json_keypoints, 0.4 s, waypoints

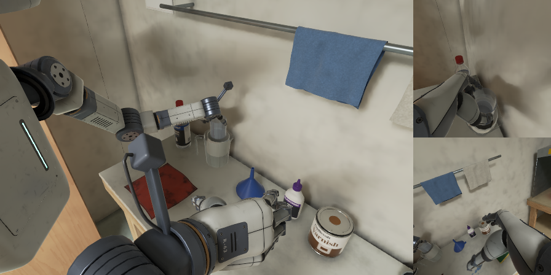R 437 -24 1356, 0 80 -59, 100 3 3, 96, tips 15 -12 123, 21 106 124, 4 106 125, -13 107 122, -28 104 102. L 413 599 1111, 44 40 -80, 66 -75 -1, 42, tips 14 -8 125, 15 -85 126, 6 -45 62, -10 -43 56, -22 -42 51. Camera 408 -276 1659, -4 80 -59, 100 3 -2
{"right": {"points": [437.2, -120.6, 1427.5, 378.9, -25.7, 1354.3, 494.8, -22.4, 1358.3], "thumb": [14.9, -12.0, 123.1], "index": [21.1, 105.6, 124.2], "middle": [3.9, 106.3, 125.3], "ring": [-12.5, 106.7, 121.6], "little": [-28.1, 104.3, 102.2]}, "left": {"points": [360.1, 550.1, 1207.7, 433.5, 575.4, 1111.1, 392.2, 621.9, 1111.9], "thumb": [13.9, -7.7, 124.5], "index": [15.1, -85.0, 125.5], "middle": [6.4, -45.0, 62.3], "ring": [-10.0, -43.1, 56.1], "little": [-21.9, -41.6, 51.2]}}

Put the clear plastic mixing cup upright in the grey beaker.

{"right": {"points": [437.2, -120.7, 1427.6, 378.9, -25.8, 1354.3, 494.8, -22.5, 1358.4]}, "left": {"points": [359.7, 549.5, 1159.7, 428.1, 580.5, 1063.2, 397.0, 615.6, 1063.8], "thumb": [14.9, -26.4, 123.4], "index": [16.0, -67.3, 124.0], "middle": [6.4, -45.0, 62.2], "ring": [-10.1, -43.4, 56.0], "little": [-21.2, -40.8, 51.8]}}
